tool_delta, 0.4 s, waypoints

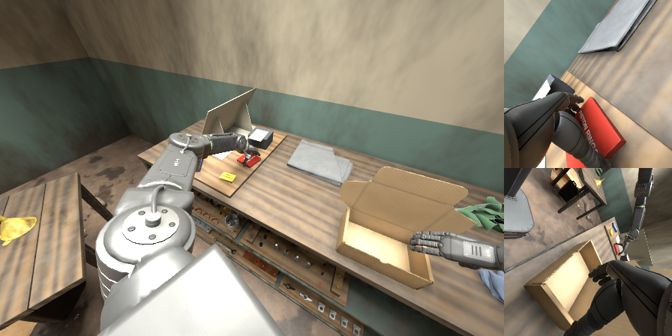R 491 471 176, 25 92 32, -88 8 46, 81, tips 12 -10 103, 17 89 104, 3 90 105, -11 90 102, -23 88 86. L -9 577 700, -8 99 10, -69 2 -73, 81, tips 14 8 103, 19 -105 96, 1 -93 106, -14 -92 101, -26 -94 81. Base. Head 48 42. Camera 1405, 0 67 74, 100 0 0

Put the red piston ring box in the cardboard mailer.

R500500500t500500500m500499500r500499500l500500500 L498499480500500500499t496477502i500499499m501512502r501513503l500500500 B500500500 E499500
